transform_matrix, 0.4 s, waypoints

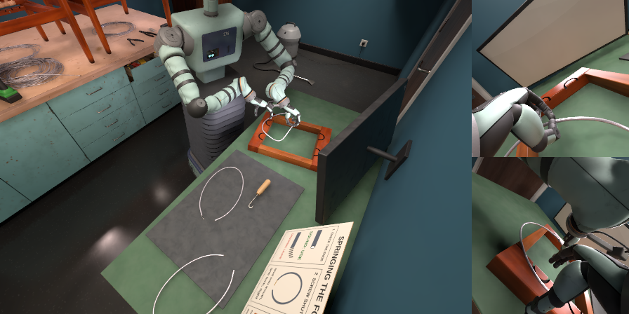R 346 106 75, 18 11 -98, 83 51 21, 72, tips 13 -3 105, 18 82 105, 3 82 105. L 502 174 76, 34 -10 -94, -82 -52 -24, 0, tips 14 -33 91, 16 -43 93, 5 -38 52. Base. Camera 1043 -569 834, -53 38 -76, 57 82 1
right matrix: -0.523 0.833 0.181 0.346 0.852 0.511 0.112 0.106 0.001 0.212 -0.977 0.075; gripper: 0.072; thumb: 0.013 -0.003 0.105; index: 0.018 0.082 0.105; middle: 0.003 0.082 0.105
left matrix: 0.459 -0.822 0.335 0.502 -0.851 -0.515 -0.098 0.174 0.253 -0.241 -0.937 0.076; gripper: 0.000; thumb: 0.014 -0.033 0.091; index: 0.016 -0.043 0.093; middle: 0.005 -0.038 0.052
base: 0.000 0.000 0.000

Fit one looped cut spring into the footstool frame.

right matrix: -0.522 0.825 0.214 0.338 0.853 0.506 0.130 0.121 -0.001 0.250 -0.968 0.053; gripper: 0.073
left matrix: 0.459 -0.823 0.335 0.502 -0.852 -0.515 -0.097 0.174 0.253 -0.241 -0.937 0.076; thumb: 0.019 -0.057 0.072; index: 0.022 -0.021 0.071; middle: 0.005 -0.037 0.053
